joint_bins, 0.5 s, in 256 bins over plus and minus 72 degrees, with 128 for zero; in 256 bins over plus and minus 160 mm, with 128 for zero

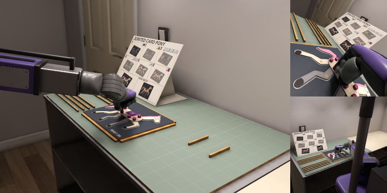R joints 21 81 95 58 -73 -83, 663 -52 45, 14 32 -94, 62 71 33, 0, tips 21 45 80, 17 51 120, 6 36 88, -9 31 78, -20 32 71. Torso joints 698. Base. Camera 324 -1017 452, 39 86 -33, 91 -42 0

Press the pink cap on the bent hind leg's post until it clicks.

128 131 126 127 127 130 0 128 128 128 129 127 127 128 128 128 128 128 128 128 128 128 128 128 128 128
